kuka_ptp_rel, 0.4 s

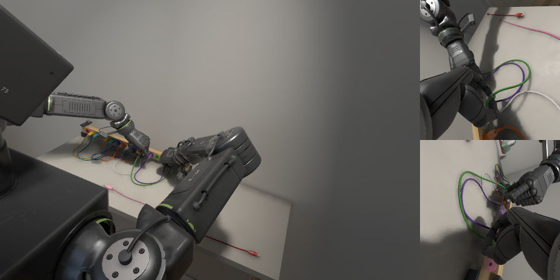R joints 103 13 -136 73 -11 12 82, 635 5 31, 48 3 -88, 0 100 4, 0, tips 15 32 91, 16 43 92, 6 36 62, -8 34 56, -18 33 50. L joints 88 37 -101 76 119 -47 -66, 603 118 52, 23 1 -97, -3 100 0, 2, tips 15 -27 91, 16 -47 92, 6 -37 55, -8 -35 49, -18 -34 44. Torso joints 639. Base. Camera -112 -333 647, 84 23 -50, 35 -92 16

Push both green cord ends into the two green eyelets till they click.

R: PTP_REL {A1 -0.79, A2 -0.39, A3 0.40, A4 -2.00, A5 0.01, A6 1.24, A7 -0.30}
R: SET_thumb({thumb_x 1.4, thumb_y 10.0, thumb_z -7.0})
R: SET_index({index_x 2.4, index_y -8.6, index_z -7.5})
R: SET_middle({middle_x 0.1, middle_y 0.1, middle_z -4.6})
R: SET_ring({ring_x 0.0, ring_y 0.0, ring_z -2.4})
R: SET_little({little_x 1.0, little_y 0.0, little_z -2.4})
L: PTP_REL {A1 -0.17, A2 -0.23, A3 0.10, A4 -0.51, A5 0.17, A6 -0.16, A7 -0.30}
L: GRIP(0.0)
